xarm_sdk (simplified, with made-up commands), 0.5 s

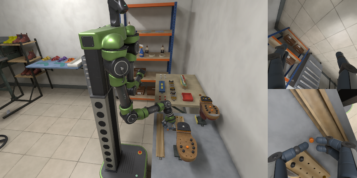R 421 11 787, -10 5 -99, -85 51 11, 17, tips 0 -18 129, 12 16 131, -12 16 131. L 83 564 884, -2 48 -88, -70 -63 -33, 126, tips 0 75 145, 12 -74 147, -12 -74 147. Base. Camera 306 -954 1703, -16 86 -48, 99 16 -3
right.set_servo_cartesian([420.9, 11.0, 787.1, 173.6, -0.5, -120.9])
right.set_gripper_position(113)
right.move_thumb(0.0, -17.6, 129.4)
right.move_index(11.5, 16.4, 130.8)
right.move_middle(-11.5, 16.1, 130.8)
left.set_servo_cartesian([82.9, 564.4, 884.3, -159.3, 20.2, -40.3])
left.set_gripper_position(850)
left.move_thumb(0.0, 75.2, 145.4)
left.move_index(11.5, -74.1, 146.5)
left.move_middle(-11.5, -74.1, 146.5)
base.move(0.0, 0.0, 0.0)

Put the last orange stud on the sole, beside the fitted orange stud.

right.set_servo_cartesian([423.6, 9.5, 779.0, 179.8, 0.0, -137.9])
right.set_gripper_position(114)
right.move_thumb(0.0, -17.3, 129.8)
right.move_index(11.5, 15.9, 131.1)
right.move_middle(-11.5, 16.2, 130.8)
left.set_servo_cartesian([82.9, 564.5, 884.2, -159.2, 20.1, -40.3])
base.move(-0.1, 0.0, 0.0)
